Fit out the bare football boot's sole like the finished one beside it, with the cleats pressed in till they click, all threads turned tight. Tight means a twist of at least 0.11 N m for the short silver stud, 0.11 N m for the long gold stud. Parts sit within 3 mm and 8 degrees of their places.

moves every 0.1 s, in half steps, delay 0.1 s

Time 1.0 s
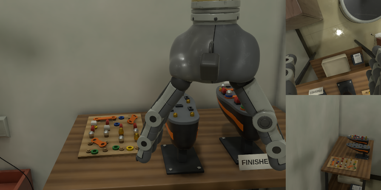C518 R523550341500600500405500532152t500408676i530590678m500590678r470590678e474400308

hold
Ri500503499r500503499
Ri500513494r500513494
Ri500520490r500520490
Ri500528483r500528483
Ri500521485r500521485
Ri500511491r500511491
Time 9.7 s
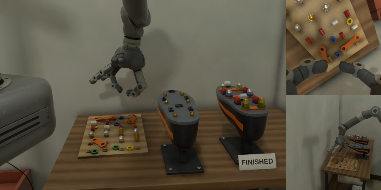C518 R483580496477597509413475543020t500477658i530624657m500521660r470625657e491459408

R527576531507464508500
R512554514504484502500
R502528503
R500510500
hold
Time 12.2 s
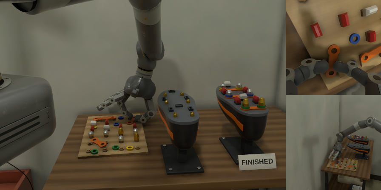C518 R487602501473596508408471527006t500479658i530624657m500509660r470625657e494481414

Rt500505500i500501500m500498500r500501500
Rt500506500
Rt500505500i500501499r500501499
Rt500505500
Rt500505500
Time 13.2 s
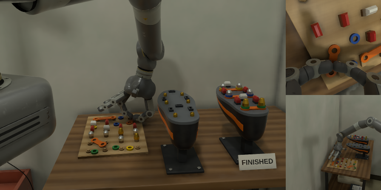C518 R487602501473596508408471527000t500487658i530616664m500507660r470621660e494481414

Rt500499499m500501499r500498501
Rt500494500i500503498m500508500r500502498
Rt500491500m500513500r500505496
Rt500491500i500505496
Ri500505496
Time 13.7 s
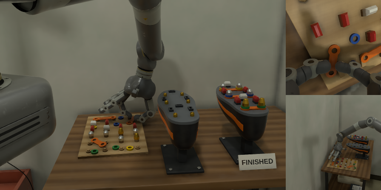C518 R487602501473596508408471527016t500479658i530618663m500519660r470624657e494481414

Rt500497500i500505496
Ri500505496
R500498500i500505495
R500488500
R500476500
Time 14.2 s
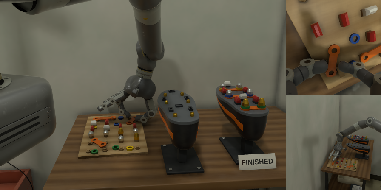C518 R487601501473596508408471527020t500477658i530623658m500520660r470625657e494480414

R500466500i500501499
R499464498498500501500
R500468500
R500476500
R500486500
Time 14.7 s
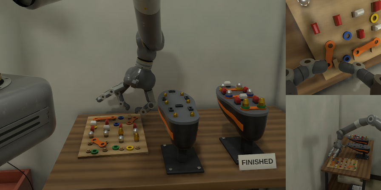C518 R487593501472596508408471527020t500477658i530625657m500520660r470625657e494475412

hold
hold
hold
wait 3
R497510499497506488500
R496520498494510478500
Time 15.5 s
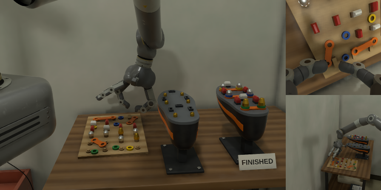C518 R487593500476597507408475529020t500477658i530625657m500520660r470625657e492473413

R492534498494510478500
R496544498495508484500
R499542498498504492500
R500530500
R500516500
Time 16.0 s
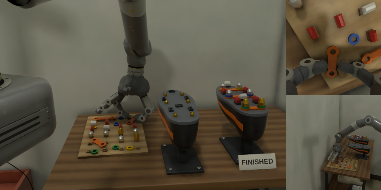C518 R486603500488599505407487535020t500477658i530624657m500520660r470625657e486476418

hold
Rt500503501m500496500
R500502500500500500500t500504501m500495500
Rt500504501m500495500
R497502499t500504501m500495500
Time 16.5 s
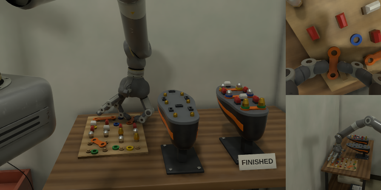C518 R487604500488599505407487535012t500481657i530624657m500516660r470625657e486476418

Rm500495500
Rt500499500i500499501m500498499r500499501
Rt500499499i500495504m500497497r500496503
Rt500502499i500493506m500495497r500495505
Ri500493506r500494505
Rt500502500i500494505r500493506
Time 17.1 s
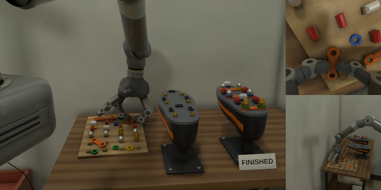C518 R487604500488599505407487535011t500481657i530619661m500515660r470621660e486476418

Ri500493505
R499500498r500497502
R499484498i500496503r500501499
R499466498500502500500
R506444494500510500500i500498501r500498501
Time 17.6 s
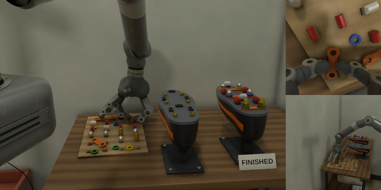C518 R487601500488599505407487535010t500481658i530612667m500514660r470615665e486473417

R516428484500520500500
R530412471500536500500
R540400461498550501500r500497502
R543394454498556501500
R546398452498558501500
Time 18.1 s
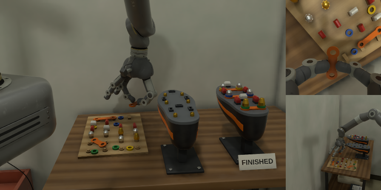C518 R495576492491599509427487567010t500481658i530610668m500514660r470611667e486450406

R552406447498560501500
R561422437498562501500e495430438
R573452426498562501500
R580484419498560501500
R575504427500552500500
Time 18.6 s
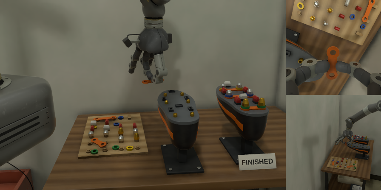C518 R513559473497599513477487596010t500481658i530610668m500514660r470611668e485432391

R562512439500540500500
R537522465500522500500
R514530488497508499500
R500522500
hold
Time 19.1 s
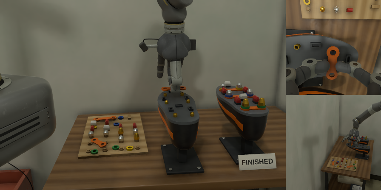C518 R522564465500599513497487599010t500481658i530610668m500514660r470611668e487432389

hold
hold
hold
R500502500
R500502500497500499500
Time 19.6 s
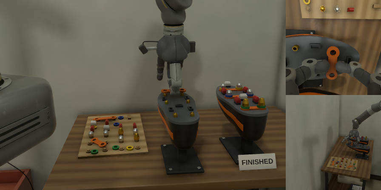C518 R522564465500599512496488599010t500481658i530610668m500514660r470611668e487432389

R500502500496500500500
R499502503496500500500
R500502500497500499500
R500500500497500499500
R500500500497500499500
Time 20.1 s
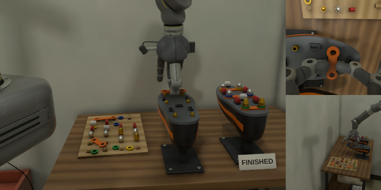C518 R522565465500600509496491600010t500481658i530610668m500514660r470611668e486433391

R500500500497500499500
R501502502497500499500t500503498m500497499
R501502502497500499500
R500502500496500500500
hold
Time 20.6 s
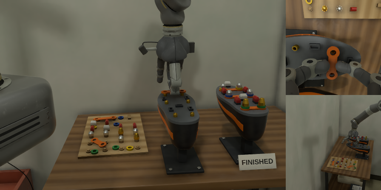C518 R522565465500600506496494600010t500481658i530610668m500515661r470611668e486434393

R500502500497498499500
R500506500
R500510500
R500512500
R500512500
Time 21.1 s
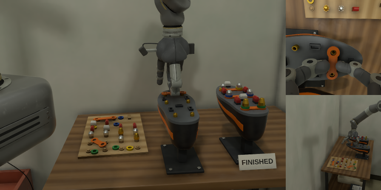C518 R522567465501600504495496600010t500481658i530610668m500515661r470611668e486436394

hold
hold
hold
Rt500502499m500497499
Rt500501500m500499500
Rt500499500m500501500
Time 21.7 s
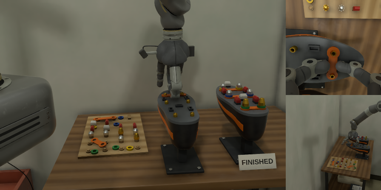C518 R522568465501600505495495600010t500481658i530610668m500515661r470611668e486436394

Rt500498500m500502500
Rt500496500m500504500
Rt500497500i500506496m500505500r500506496
Ri500510493m500504499r500510493
Ri500511492r500511492
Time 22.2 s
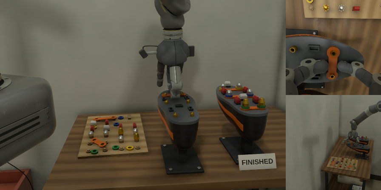C518 R522568465501600505495495600018t500478658i530615664m500519661r470616664e486436394

Ri500508494r500507494
Ri500505496r500504496
R500496500r500504497
R500482500i500501499
R497464502500504500500i500501499
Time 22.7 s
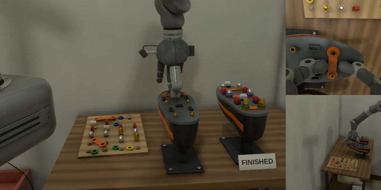C518 R522567465501600505495495600019t500477658i530624658m500520660r470623658e486435394

R483458510500520500500
R467460519500540500500
R446468531500562500500
R432478539502580499500
R428482544502586499500
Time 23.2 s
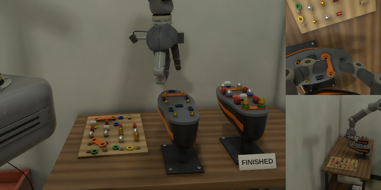C518 R511557471503600505540494591020t500477658i530624657m500520660r470625657e473430396

R428484544502586499500
R432494542502586499500
R433510541502586499500
R437528539501588497500
R439544538501590497500
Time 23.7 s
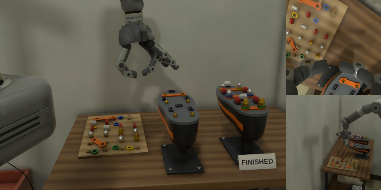C518 R493558483507600501595493531020t500477658i530624657m500520660r470625657e455433407

R439552538501590497500
R439558538501592497500
R440558539501594497500
R440558539500594496500
R439558538500594496500
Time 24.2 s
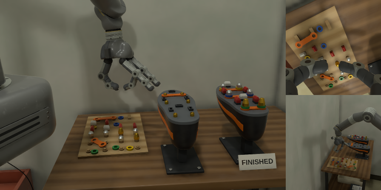C518 R476573493508599494583490445020t500477658i530624657m500520660r470625657e438450422

R437558539499594498500
R443556537499590498500
R450550533499580498500
R461544525500560500500
R479540512500532500500
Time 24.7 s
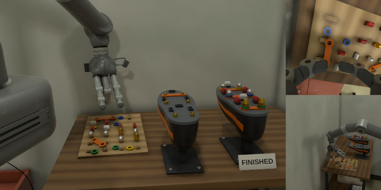C518 R461588502502599487520487403020t500477658i530624657m500520660r470625657e429471430

R495530503500512500500
R498514501
hold
hold
hold
R498512497502496499500
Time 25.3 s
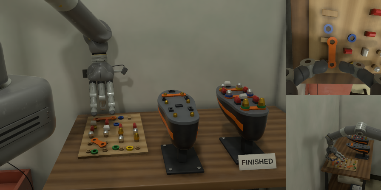C518 R460592503502599487515487402020t500477658i530624657m500520660r470625657e429474431

R496526493502494499500
R496536493500496500500
R499538498500498500500
R500532500
R500522500
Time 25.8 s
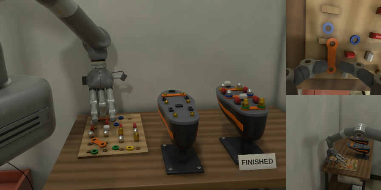C518 R459600502502599487518487402020t500477658i530624657m500520660r470625657e429479432

hold
hold
Rt500504500m500496500
R500500500t500505500m500495500
Rm500495500
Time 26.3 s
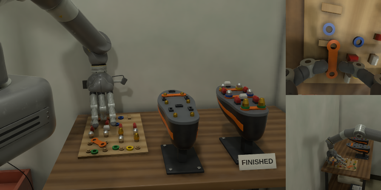C518 R459602502502599488518487402016t500479658i530624657m500519660r470625657e429480433

Rt500504500m500495500
Rt500503500m500495500
Rt500499499i500499501m500498498r500499501
Rt500500498i500495504m500497497r500494505
Ri500493506r500493506
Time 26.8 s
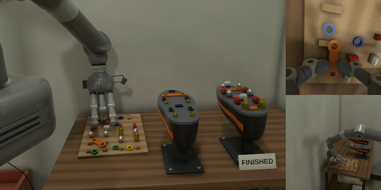C518 R459602502502599488518487402011t500481658i530623658m500515660r470623658e429480433

Rt500503499i500493506m500496499r500492506
Ri500493505r500492506
hold
R500496500t500502499i500497502m500496498r500495504
R500482500i500497502
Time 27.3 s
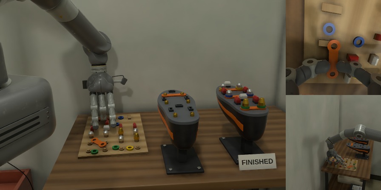C518 R459602502502599488518487402010t500481658i530614666m500515661r470613666e429479433

R502466499
R512450489
R525442476500502500500e510440485
R548436459498504501500
R566434441497504499500
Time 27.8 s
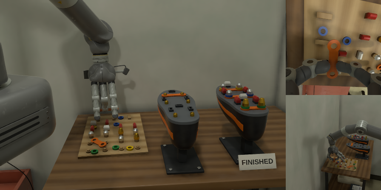C518 R465588497502599488517488402010t500481658i530611667m500515661r470611668e430466429

R573432435497504499500
R573430435497506499500
R575430434497506499500
R577430433498504501500
R578432432498504501500
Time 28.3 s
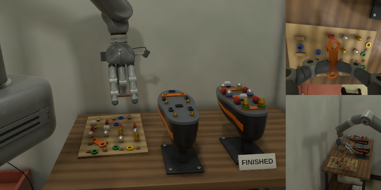C518 R487567477502599488512487402010t500481658i530611667m500515661r470611668e437446420

R579440429496506500500
R583456427496506500500
R588472424497506499500
R590488420497506499500
R589500421497504499500
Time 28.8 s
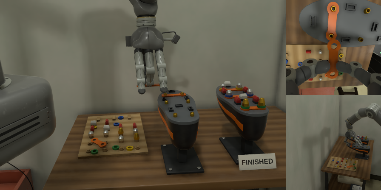C518 R508559458501599486507486401010t500481658i530611667m500515661r470611668e447436412

R578510432497504499500
R563514445
R537522467
R512528489500502500500
R502520499
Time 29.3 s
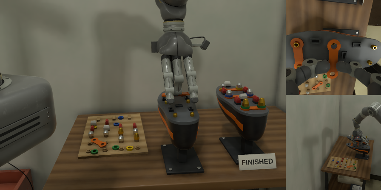C518 R522564446500599485505485401010t500481658i530611667m500515661r470611668e456437411

hold
hold
hold
R498502501497500499500
R498504501
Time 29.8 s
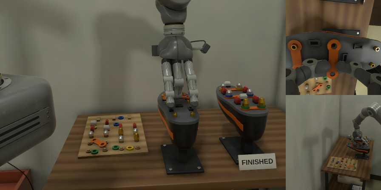C518 R522564446501599484504484401010t500481658i530611667m500515661r470611668e456438412

R498504501497500499500
R500504500
R500506500
R499510498
R499510498
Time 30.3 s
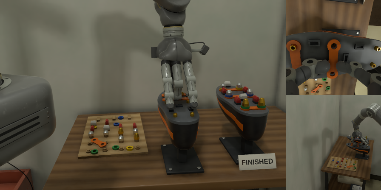C518 R522567446501598483504483402010t500481658i530611667m500515661r470611668e455440413

R500510500
hold
hold
hold
Rt500501500
Rm500499499
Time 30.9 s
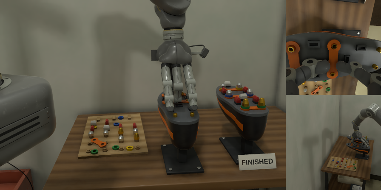C518 R522568446501599483504483402010t500481658i530611667m500515661r470611668e456440413

Rt500499500m500501500
Rt500498499m500503500
Rt500496499m500504500
Rt500497500i500506496m500505500r500506496
Ri500509493m500503500r500510493
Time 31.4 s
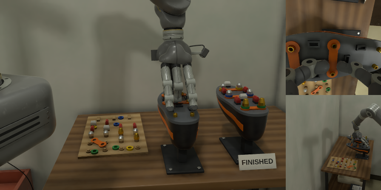C518 R522568446501599483504483402016t500479657i530611667m500518660r470611668e456440413

Ri500510492r500510492
R500498500t500498500i500508494m500502500r500507494
R500482500i500505496r500505496
R495462503498498501500
R475454512500488500500i500501499
